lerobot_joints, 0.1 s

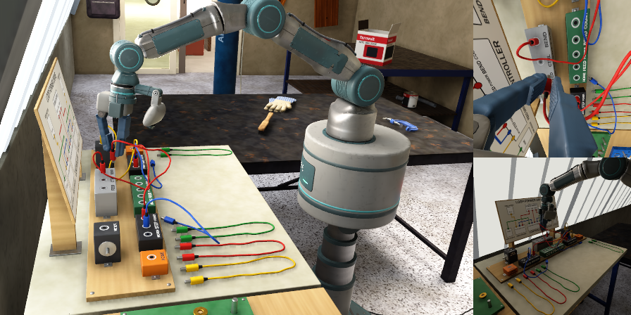R joints -16 55 56 4 61 -58, 756 218 175, 11 9 -99, -95 31 -8, 11. Torso joints 250. Base. Camera 630 1396 655, -15 -91 -38, -99 13 7
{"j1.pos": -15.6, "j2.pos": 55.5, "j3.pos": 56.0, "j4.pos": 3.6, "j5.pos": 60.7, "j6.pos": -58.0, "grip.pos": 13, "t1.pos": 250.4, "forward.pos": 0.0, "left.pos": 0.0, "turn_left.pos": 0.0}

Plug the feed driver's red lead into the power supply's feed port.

{"j1.pos": -12.1, "j2.pos": 57.5, "j3.pos": 54.5, "j4.pos": 19.3, "j5.pos": 58.3, "j6.pos": -65.6, "grip.pos": 0, "t1.pos": 250.4, "forward.pos": 0.0, "left.pos": 0.0, "turn_left.pos": 0.0}
